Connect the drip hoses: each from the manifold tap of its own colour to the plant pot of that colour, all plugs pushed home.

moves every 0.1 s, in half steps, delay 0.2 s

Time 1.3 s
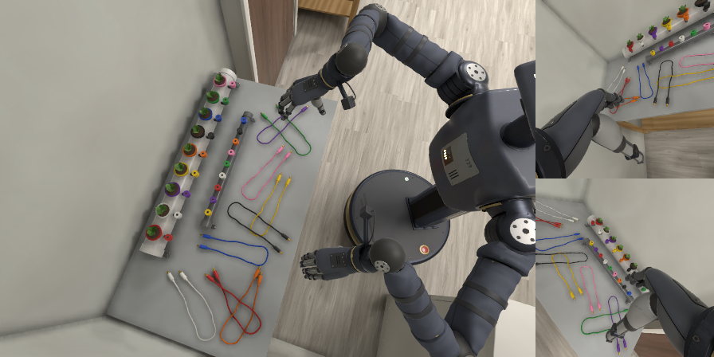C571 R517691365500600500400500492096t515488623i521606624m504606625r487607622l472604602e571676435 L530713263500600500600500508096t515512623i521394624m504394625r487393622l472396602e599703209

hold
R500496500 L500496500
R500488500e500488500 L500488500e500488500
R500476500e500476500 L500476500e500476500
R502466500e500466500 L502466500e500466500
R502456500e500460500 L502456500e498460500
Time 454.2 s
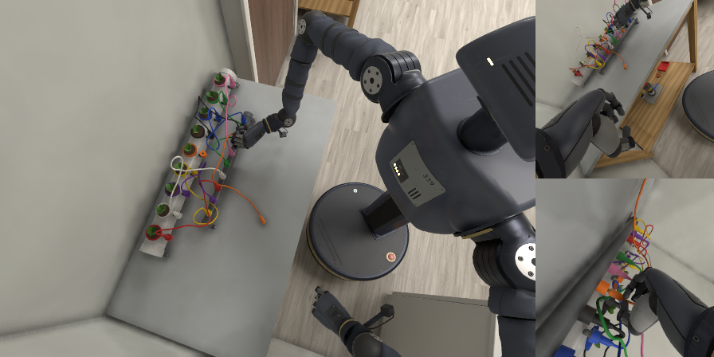C571 R453750380406517530470500405000t518537605i519553607m507543573r490540565l479539558e526674428 L534742233500600500568500426011t517472607i518435608m506457574r490460566l479461560e604652174

R502508504m500500497r500500497l501500497
R502516504t502517490m500500497l500500498
R502516504m500500497r500500497l500500498
R502516502i504483488m500500497l500500498
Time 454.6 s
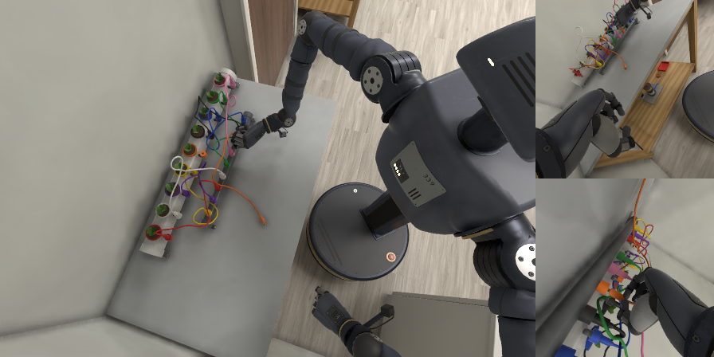C571 R452751380406516530470500405000t518538605i519553607m507543569r490540561l479539555e526674428 L534742233499600500568501426011t517472607i518435608m506457574r490460566l479461560e604652174

Rt503518489m500500497r500501497l500501498
hold
Rm500501498l500501499
Rm500501498r500501499l500501499
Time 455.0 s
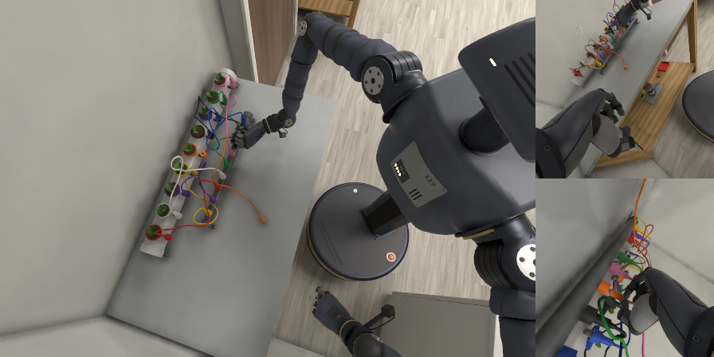C571 R452751380406516530470500405000t518538605i519553607m507543565r490541558l479540553e526675428 L534742233499600500568501426011t517472607i518435608m506457574r490460566l479461560e604652174

hold
hold
R502508504m500501499r499501499l500501499
R504502502
R506502500
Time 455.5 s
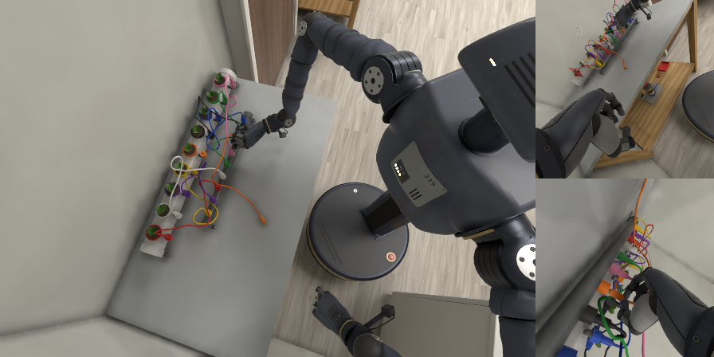C571 R452751380406517530470500405000t518538605i519553607m507544563r490542557l478541552e526674428 L534742233499600500568501426011t517472607i518435608m506457574r490460566l479461560e604652174

R508504500
R506508500
R504512500
R504520502
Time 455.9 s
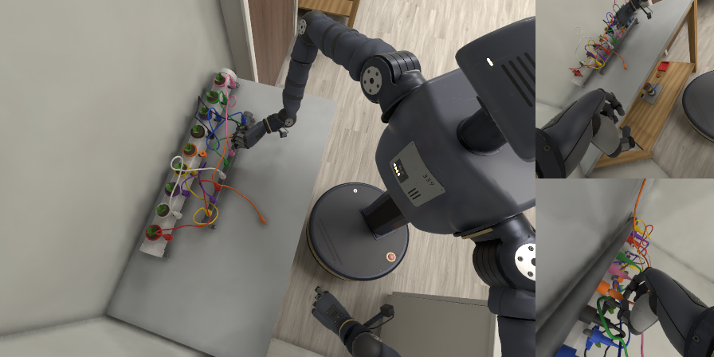C571 R453751380406517530470500405000t518538606i519553607m507545563r490542556l478542551e527674428 L534742233500600500568500426011t517472607i518435608m506457574r490460566l479461560e604652174

R504526504
R508532504
R508534506
R504532506
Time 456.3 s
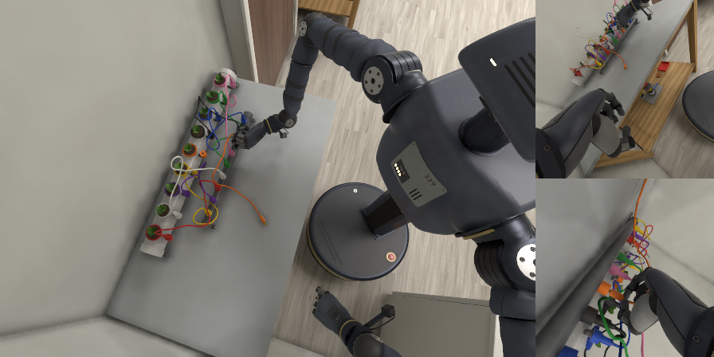C571 R453751380406516530470499405000t517538606i519553608m507545563r490542556l478542551e527676428 L534742233499600500568501426011t517472607i518435608m506457574r490460566l479461560e604652174

R502530506
R504530506
R506530508
hold
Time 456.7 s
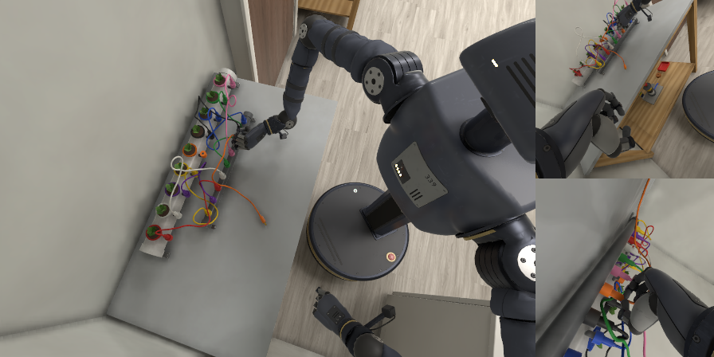C571 R453752380406515530469499405000t517538606i519554608m507545562r490542556l478542551e527677427 L534742232499600500568501426011t517472607i518435608m506457574r490460566l479461560e604652174

hold
hold
hold
R504514504
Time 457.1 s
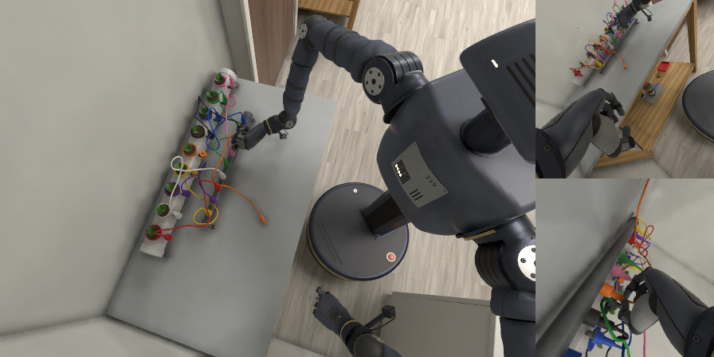C571 R453752380406515530469499405000t517539606i519554608m507545562r490542556l478542551e527677427 L534742232499600500568501426011t517472607i518435608m506457574r490460566l479461560e604652174

R500500500i504481487r500501500
R500498500t503512492i503487491m500499503r500500501l500499501
Rt501502498i500499497m500498507r500499504l501499503
Rt500494502i499508500m500499507r500499506l501497506
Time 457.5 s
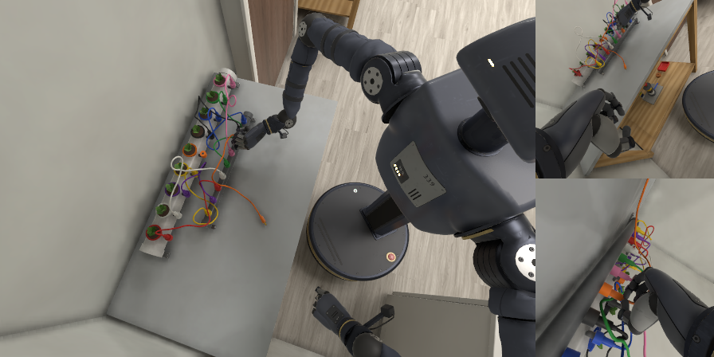C571 R453752380406518530470500405000t517538606i519554608m507545563r490543556l478542551e527675428 L533742233500600500568500426011t517472607i518435608m506457574r490460566l479461560e604652174

Rt500493502i499509500m499500508r500499505l501498507
R500500500t500492502i499508501
Rt500497499i499503500m500499503r500500502
Rt500500499m500500502r500500502l500500501
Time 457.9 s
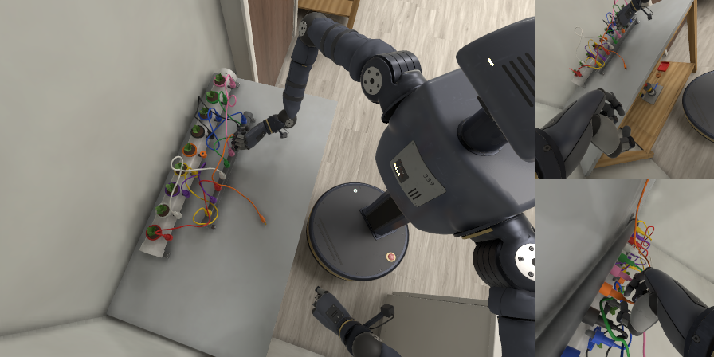C571 R453752380406517530470500405006t517532607i518562608m506544573r490541563l479539558e527675428 L534742233500600500568500426011t517472607i518435608m506457574r490460566l479461560e604652174

R504498498i500499500m500500501r500500502
R520488493r500500502
R540476489498500498500
R547456484496508488500r500499501
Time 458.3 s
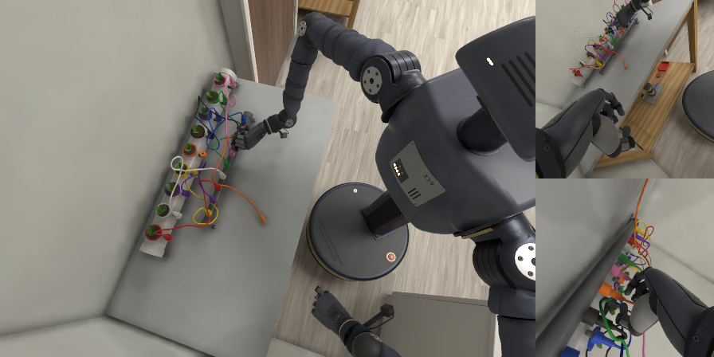C571 R455751379406517530470500405006t517532606i518563608m506543574r490541565l478539559e527674429 L534742233500600500568500426011t517472607i518434608m506457574r490460566l479461560e604652174

R547438484491514476500t500496500i500503500
R541430482489518470500
R535432479487518470500t500497500
R529446461487518470500
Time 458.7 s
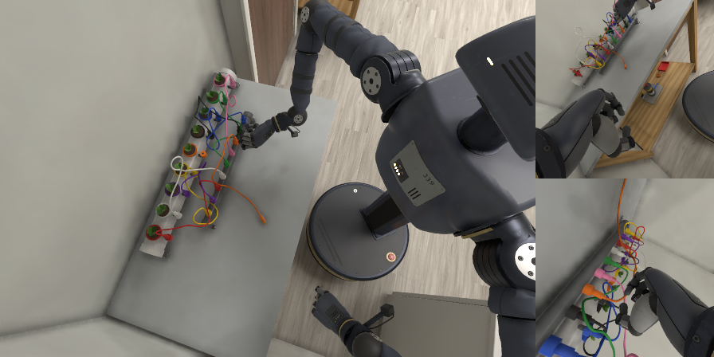C571 R465740376413532536462500408010t517529606i518565608m506544574r490540566l478539559e529663433 L534742233500600500568500426011t517472607i518435608m506457574r490460566l479461560e604652174

R526462445485518471500
R519486431485518471500
R513506425483518473500e471554473
R509518424481520473500
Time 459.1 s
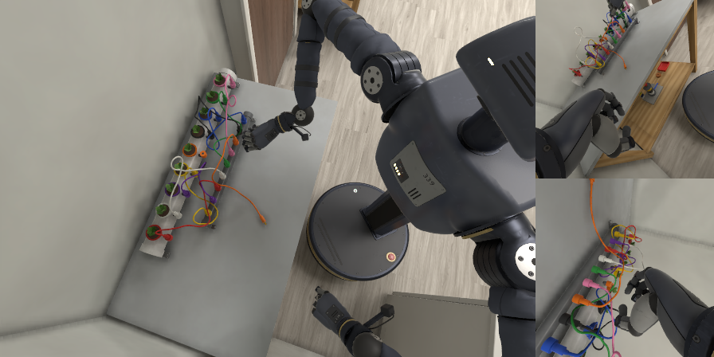C571 R471732366427554542450500414011t517528606i518566608m506544574r490540566l478539559e528660433 L534742233500600500568500426011t517472607i518435608m506457574r490460566l479461560e604652174

R507520424481520473500
R509520424481518473500
R509520424481518475500
R509522424479518475500
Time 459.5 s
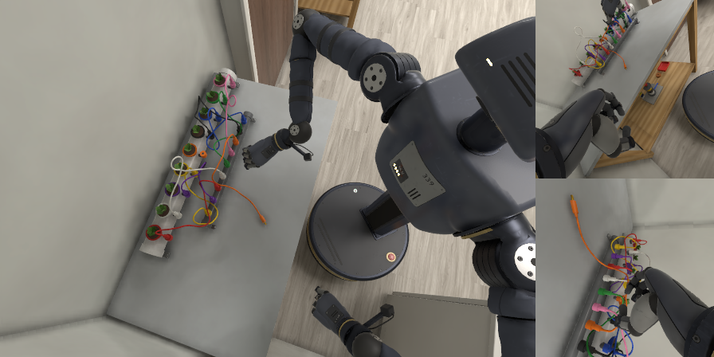C571 R473737349446573542438500422011t517528606i518566608m506544574r490540566l478539559e520675424 L534742233500600500568500426011t517472607i518434608m506457574r490460566l479461560e604652174

R507520424477518475500
R507520426475518477500
R507522426475518479500e480544445
R507522426475518479500e482540445
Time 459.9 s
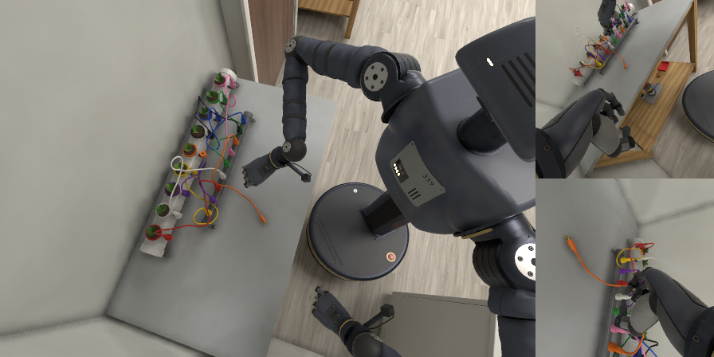C571 R476742333466587535428500431011t517528606i518566608m506544574r490540566l478539559e515687413 L534742233500600500568500426011t517472607i518435608m506457574r490460566l479461560e604652174

R509520424475518479500e488540446
R509520424473520481500e494540448
R507522426473520481500e500540450
R507534432471518481500e508540458
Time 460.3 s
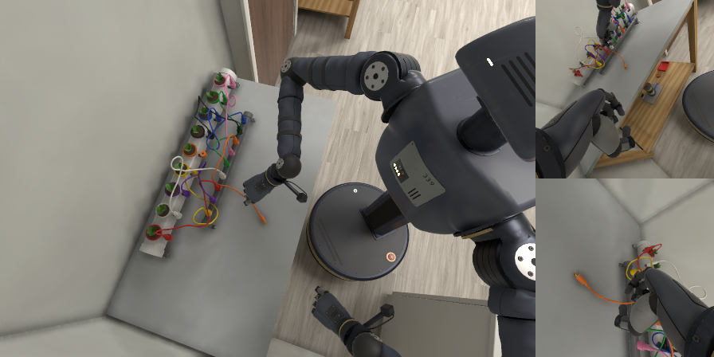C571 R478747316485596521419500442011t517528606i518566608m506544574r490540566l478539559e512696401 L534742233500600500568500426011t517472607i518435608m506457574r490460566l479461560e604652174

R508542440471516485500e515538465
R506550458478514489500e519530477
R503550474484510493500
R502542488492506496500
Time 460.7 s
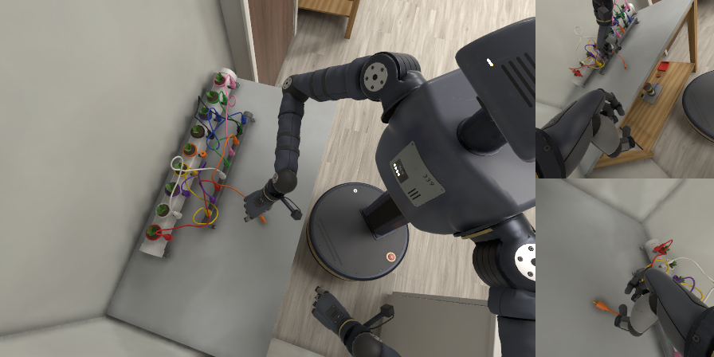C571 R480756302498600504412500452011t517528606i518566608m506544574r490540566l478539559e515703393 L534742233500600500568500426011t517472607i518434608m506457574r490460566l479461560e604652174

R500528496
R500514500
R500506500
hold
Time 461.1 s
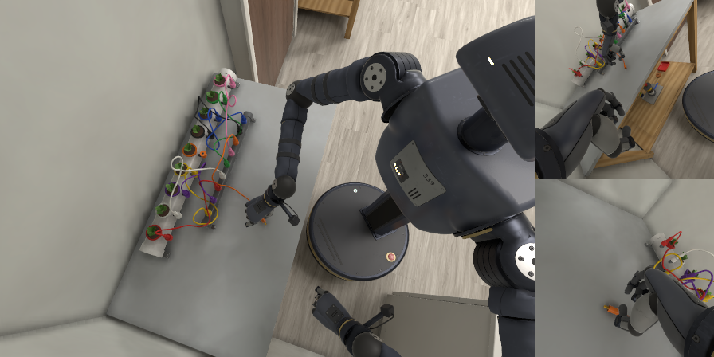C571 R481762301500600500411500454011t517528606i518566608m506544574r490540566l478539559e517706392 L534742233500600500568500426011t517472607i518434608m506457574r490460566l479461560e603652174

hold
hold
R500512510500494500500
R501522520500488500500
R501528526500486500500
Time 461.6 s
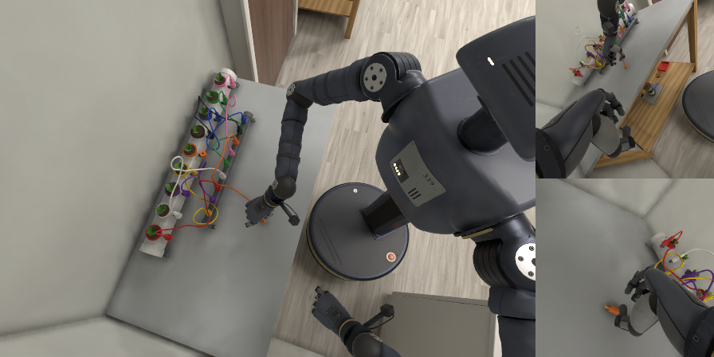C571 R481763301500600500411500454011t517528606i518566608m506544574r490540566l478539559e517706392 L534742233500600500568500426011t517472607i518434608m506457574r490460566l479461560e603652174

R501530524500488500500
R503536514
R500542504
R500538498498498500500
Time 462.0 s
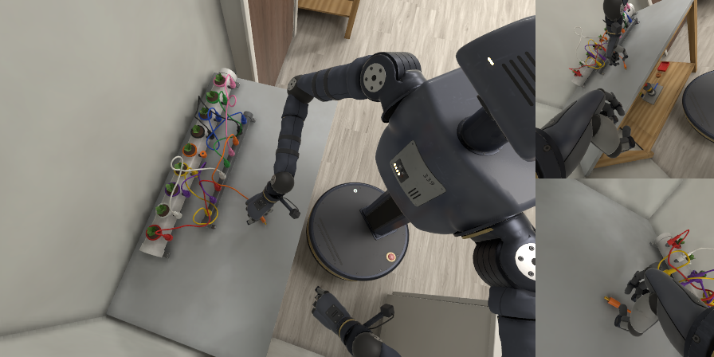C571 R481769306500600500416500446011t517528606i518566608m506544574r490540566l478539559e519704396 L534742233500600500568500426011t517472607i518435608m506457574r490460566l479461560e603652174

R500528500
R500520500500500500500
R500512500
R500506500
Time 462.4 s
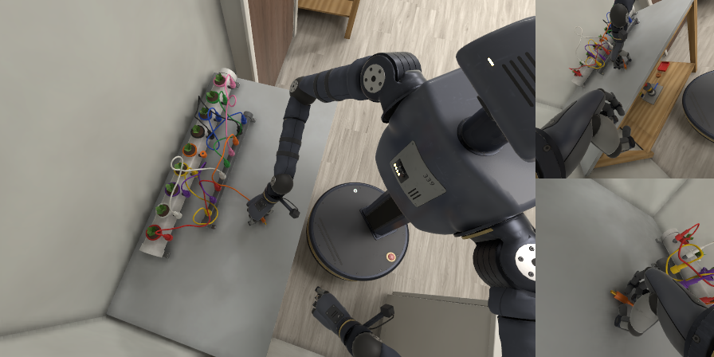C571 R481776306500600500416500445011t517528606i518566608m506544574r490540566l478539559e520707395 L534742233500600500568500426011t517472607i518434608m506457574r490460566l479461560e604652174

hold
hold
Rt500504500i500496500
Rt500505500i500495500
hold
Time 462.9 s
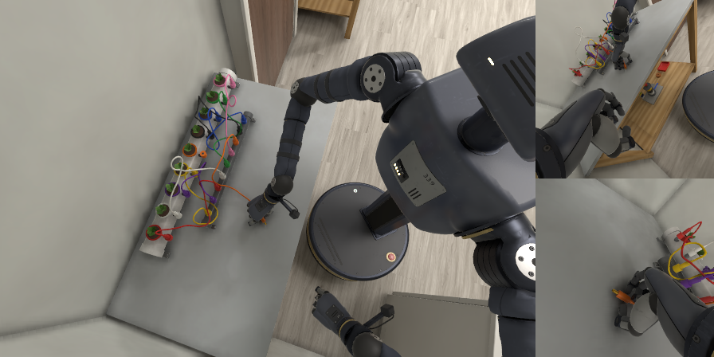C571 R481777305500600500416500445010t517529606i518565607m506544574r490540566l478539559e520707395 L534742233500600500568500426011t517472607i518435608m506457574r490460566l479461560e603652174

Ri500496501
Ri500496501
Rt500502500i500495500
Rt500498500i500499500
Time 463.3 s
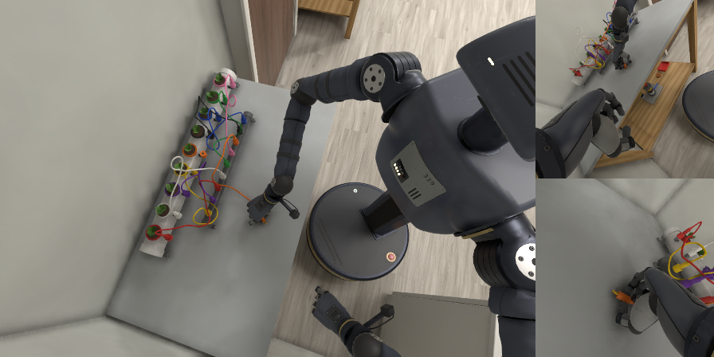C571 R481777305500600500416500445004t517533607i518560608m506544574r490540566l478539559e520707395 L534742233500600500568500426011t517472607i518435608m506457574r490460566l479461560e603652174

Rt501506496i501494496m500500498r500500499l501500499
Rt502513492i503488492m500500497r500500497l501500497
Rt502518490i503484490m500500497
Rt502516492m500500497r500500497
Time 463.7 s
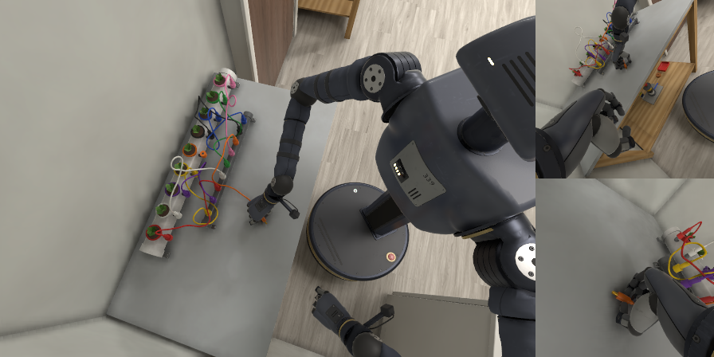C571 R481777306500600500416500445001t518535605i520558606m506544572r490540565l479539558e521707395 L534742233500600500568500426011t517472607i518435608m506457574r490460566l479461560e603652174

Rt503516492i501484491m500500497r500500497l501501497
Rm500500497
Ri502484491m500500497r500500497
Rm500500497r500501497l500500498
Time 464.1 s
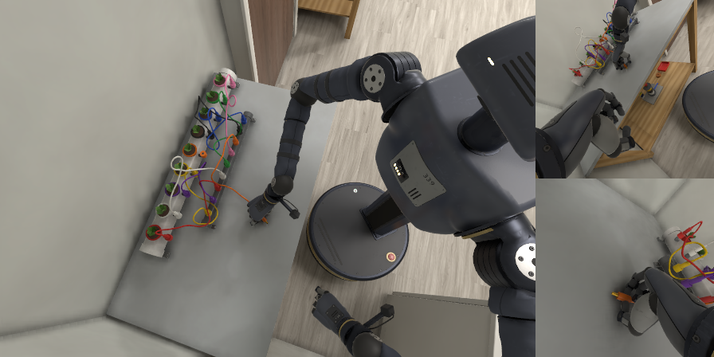C571 R481777305500600500416500445000t517536605i519557606m506544569r490540561l479540555e521707395 L534742233500600500568500426011t517472607i518435608m506457574r490460566l479461560e603652174

hold
R500490500m500500497r500501498l500501498
R500478502
R496462506506498504500
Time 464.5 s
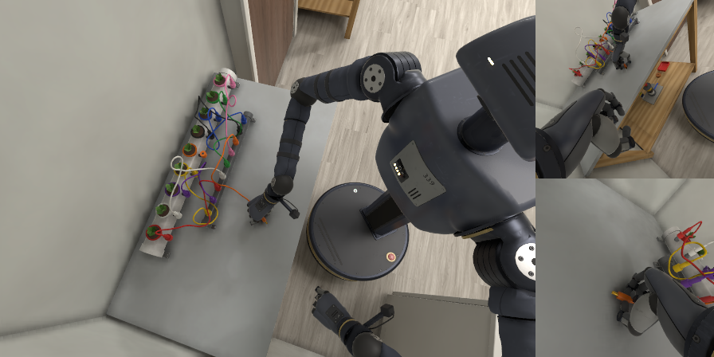C571 R481777306500600500416500445000t517536605i519557607m506544565r490541558l479540552e520707395 L534742233500600500568500426011t517472607i518435608m506457574r490460566l479461560e603652174

R492450510512494508500m500501498r500501499l500501499e476478509
R489440516519492513500
R483438525525490517500
R481438531529488519500r499501499
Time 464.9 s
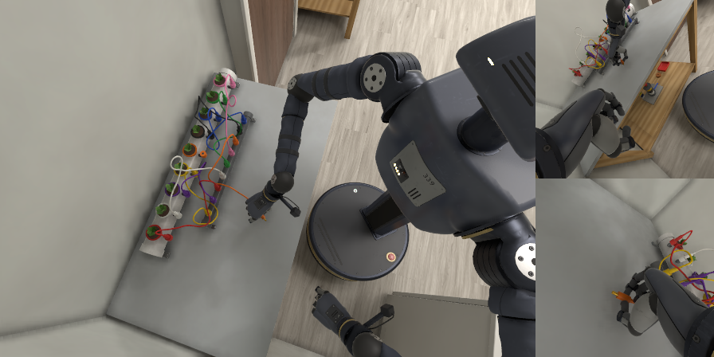C571 R479767308494600508418499443000t517536605i519557607m506545563r490542557l478541551e517703397 L534742233500600500568500426011t517472607i518435608m506457574r490460566l479461560e604652174

R477440535529486521500
R475444537527486521500
R473446539525488521500
R474448541525488521500
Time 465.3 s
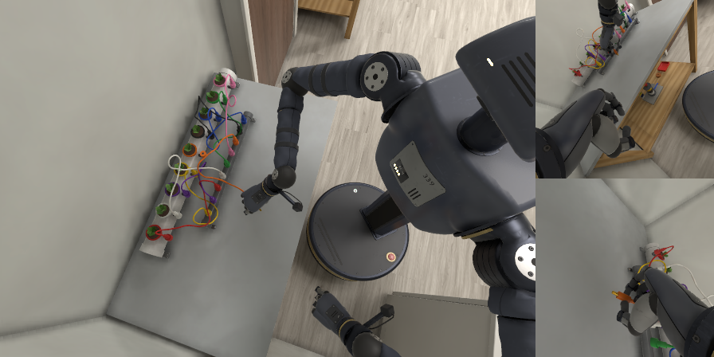C571 R474754316477594526424500435000t517536605i519557607m506545562r490542556l478542551e512697399 L534742233500600500568500426011t517472607i518435608m506457574r490460566l479461560e604652174

R472450543525488523500
R472452545525488525500e489466522
R472452545525488525500
R470454545523488525500
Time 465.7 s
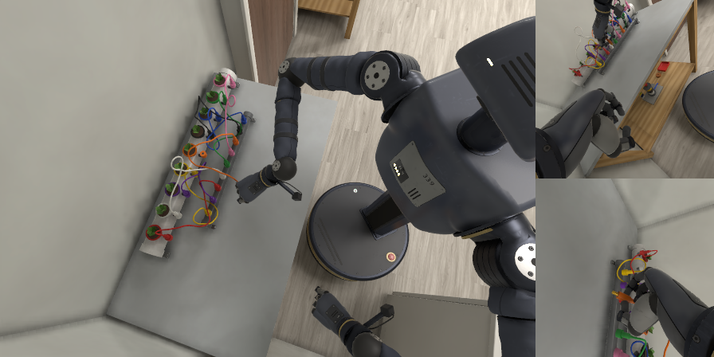C571 R467742326459582539430500428000t517536605i519557607m506545562r490542556l478542551e510691404 L534742233500600500568500426011t517472607i518435608m506457574r490460566l479461560e604652174

R468458545523488525500
R464462547523488525500
R462464549521488525500
R460470550521488527500
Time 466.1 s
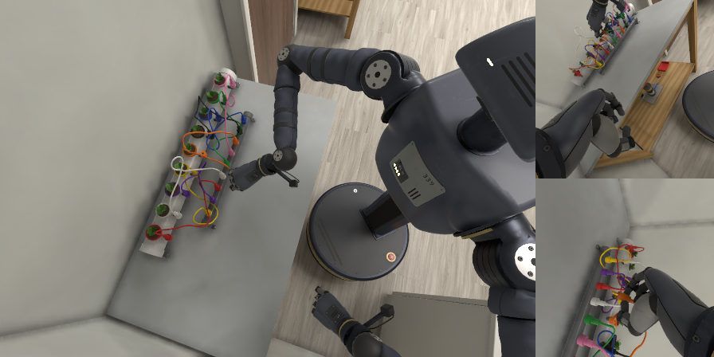C571 R459732336441566548437500422000t517536605i519557607m506545562r490542556l478542551e510684411 L534742233500600500568500426011t517472607i518435608m506457574r490460566l479461560e604652174

R456476550521488527500
R452488550519486527500
R450498550517486529500
R450510550517488529500
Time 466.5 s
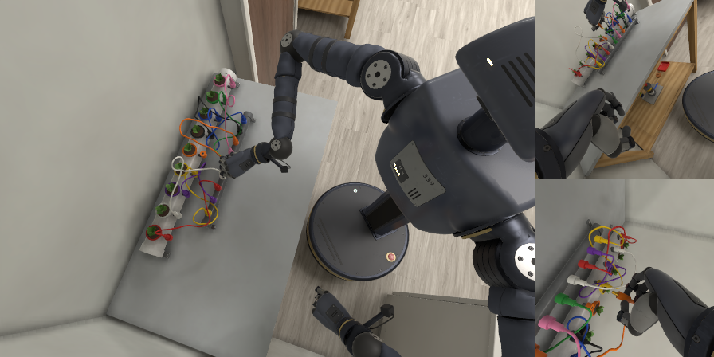C571 R449726346426545550445500417000t517536605i519557607m506545562r490542556l478542551e513678418 L534742233500600500568500426011t517472607i518435608m506457574r490460566l479461560e604652174

R452520546517488527500e506494508
R453542538515490525500
R453558530511492520500
R451554528506494510500
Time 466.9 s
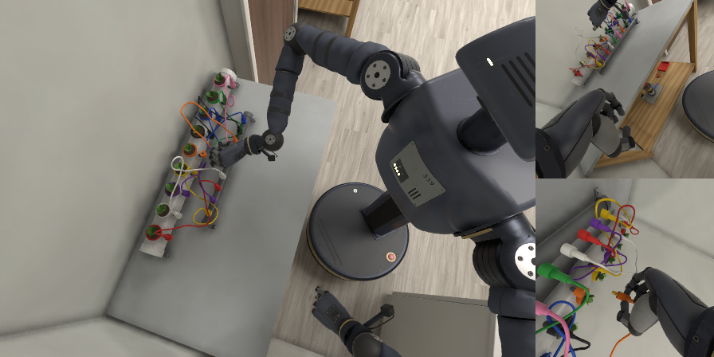C571 R438730356415522547452500412000t517536605i519557607m506545562r490542556l478542551e515677419 L534742233500600500568500426011t517472607i518435608m506457574r490460566l479461560e604652174

R447536530502498504500
R451520528
R459510522
R469502515
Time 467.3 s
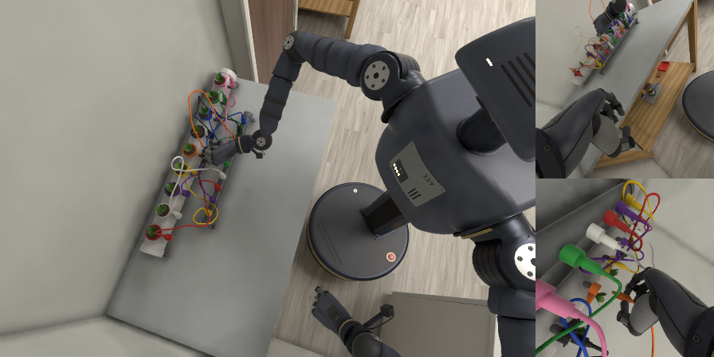C571 R427739362413517546454500411000t517536605i519557607m506545562r490542556l478542551e514681416 L534742233500600500568500426011t517472607i518435608m506457574r490460566l479461560e604652174

R478502511
R490504506
R498504502
R500504500
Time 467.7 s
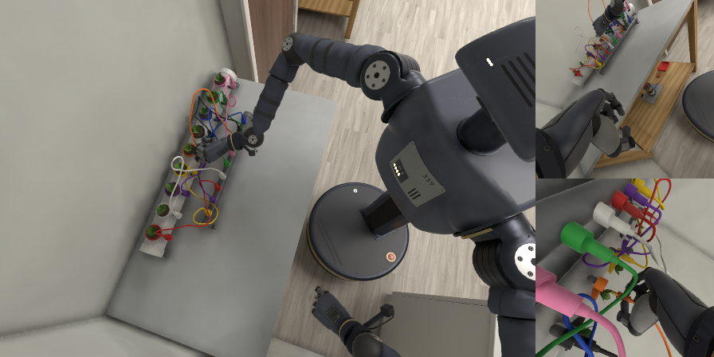C571 R422740365413517546454500411000t517536605i519557607m506545562r490542556l478542551e514681416 L534742233500600500568500426011t517472607i518435608m506457574r490460566l479461560e604652174

hold
hold
hold
R500508494t504516492i503484490r500501499
R498516490
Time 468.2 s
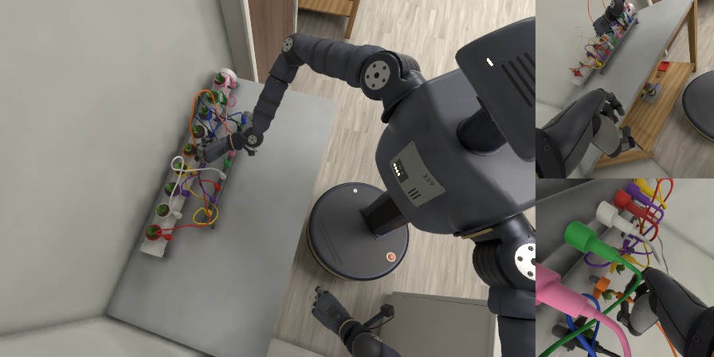C571 R422740365413517546454500411000t517536605i519557607m506545562r490542556l478542551e514681415 L534742233500600500568500426011t517472607i518435608m506457574r490460566l479461560e604652174

R498518492
R498512498
R502508500t501518490i504483490
R506506498
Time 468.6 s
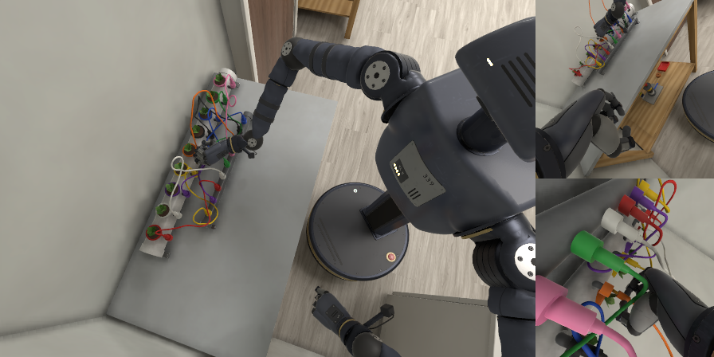C571 R422743363413517546454500411000t519536605i519557607m506545562r490543556l478542551e513684413 L534742233500600500568500426011t517472607i518435608m506457574r490460566l479461560e604652174

R506506500
R506506502
R506506502
R508506500
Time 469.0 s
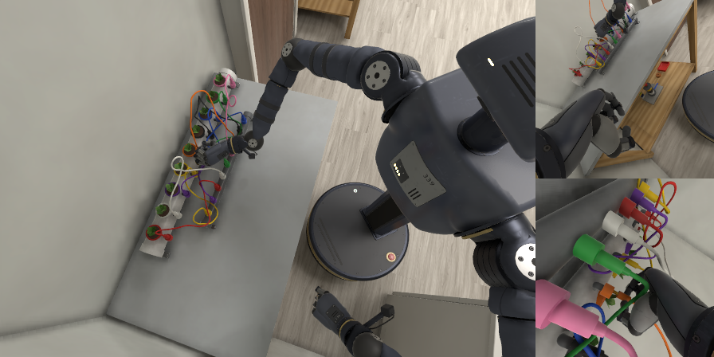C571 R422743363413517546454500411000t518536605i518557607m506545562r490543556l478542551e513684413 L534742233500600500568500426011t517472607i518435608m506457574r490460566l479461560e604652174

R508508502
R506510506
R506510506
R504512504
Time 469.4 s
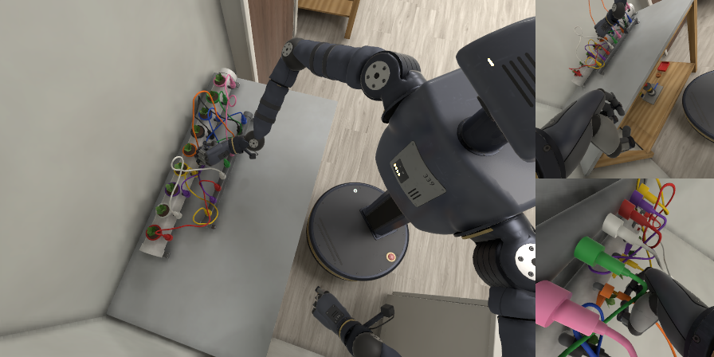C571 R423743363413517546454500411000t517536605i518558608m506545562r490543556l478542551e514684414 L534742233500600500568500426011t517472607i518435608m506457574r490460566l479461560e604652174

R504514504i504481488
hold
hold
R504504504
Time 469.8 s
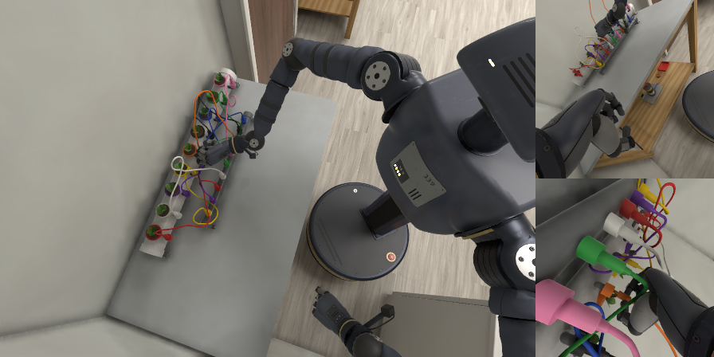C571 R423743363413516546454499411000t518537605i518558608m506545562r490543556l478542551e514684414 L534742233499600500568501426011t517472607i518435608m506457574r490460566l479461560e604652174

R504496502
R498490500
R490486498
R492488498
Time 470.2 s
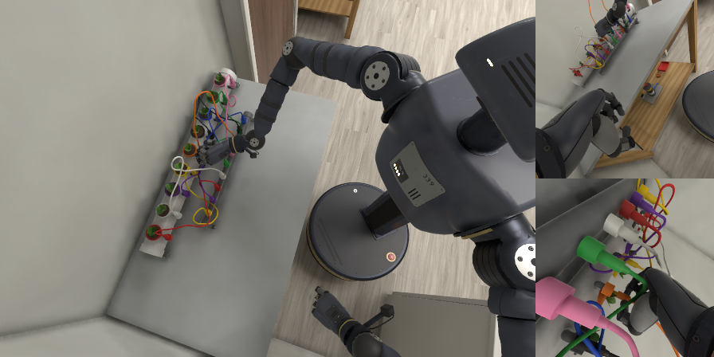C571 R423743364413517546454500411000t518536605i519558608m506545562r490543556l478542551e514683414 L533742233500600500568500426011t517472607i518435608m506457574r490460566l479461560e604653174

R498494498
hold
hold
hold
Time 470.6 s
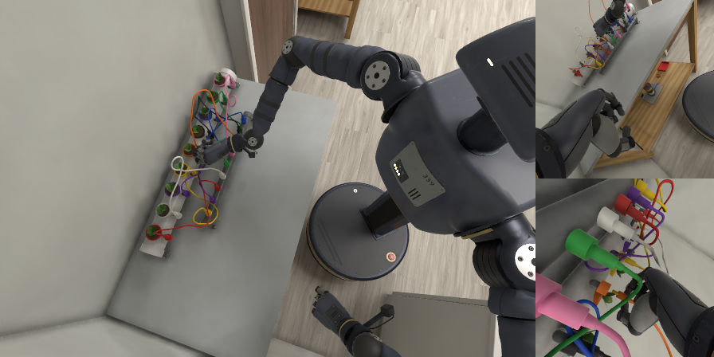C571 R422741363413517546454500411000t518536605i519558608m506545562r490543556l478542551e514683414 L534742233500600500568500426011t517472607i518435608m506457574r490460566l479461560e604652174

hold
hold
R502504502
R504508504e496496498
R504510504
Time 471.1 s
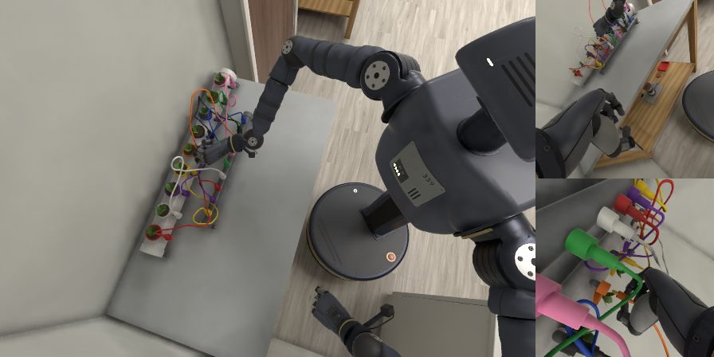C571 R422742363413517546454500411000t518536605i519558608m506545562r490543556l478542551e514683414 L534742233500600500568500426011t517472607i518435608m506457574r490460566l479461560e604652174

R500508502
R502508500
R502504498
R504502500
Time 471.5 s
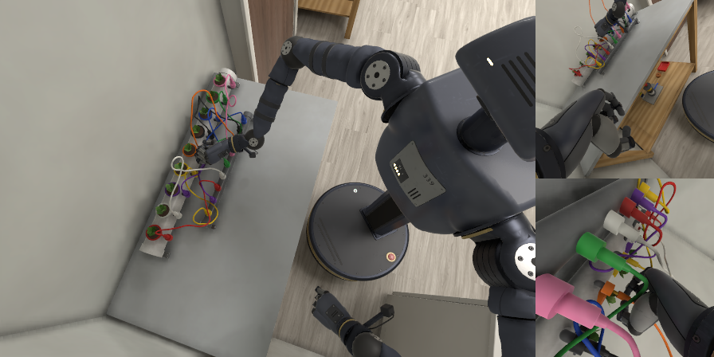C571 R423743364413517546454500411000t518536605i519558608m506545562r490543556l478542551e513683414 L534742233500600500568500426011t517472607i518434608m506457574r490460566l479461560e604652174

R504502502
R504502500
R506504498
R506504500
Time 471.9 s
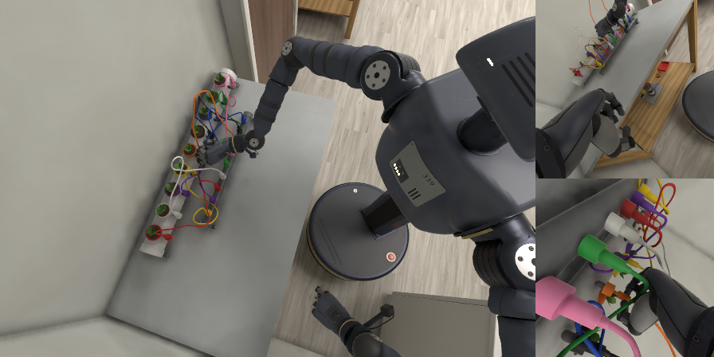C571 R423744364413517546454500411000t518536605i519558608m506545562r490543556l478542551e513683414 L534742233500600500568500426011t517472607i518435608m506457574r490460566l479461560e604652174

R506506504
R504508504
R502508502
hold
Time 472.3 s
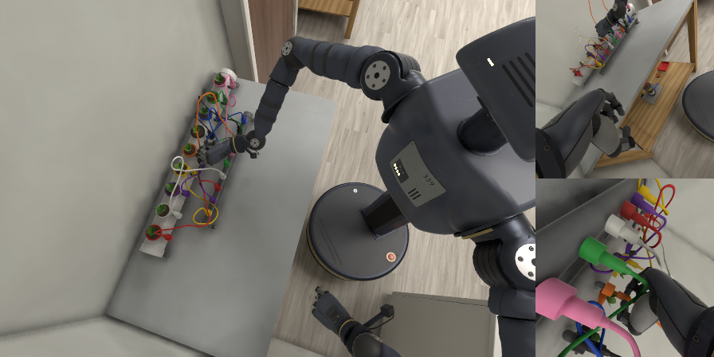C571 R424744364413517546454500411000t518537605i518558608m506545562r490543556l478542551e514683414 L534742233500600500568500426011t517472607i518435608m506457574r490460566l479461560e604652174

R502508502
hold
hold
hold
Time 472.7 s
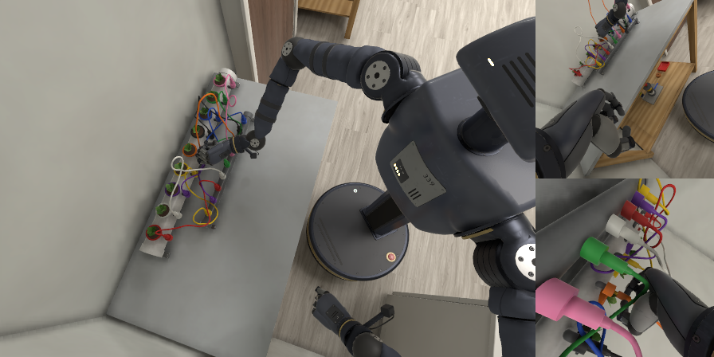C571 R424744364413517546454500411000t518537605i518558608m506545562r490543556l478542551e514683414 L534742233500600500568500426011t517472607i518434608m506457574r490460566l479461560e604652174

hold
hold
R502510502
R502514504
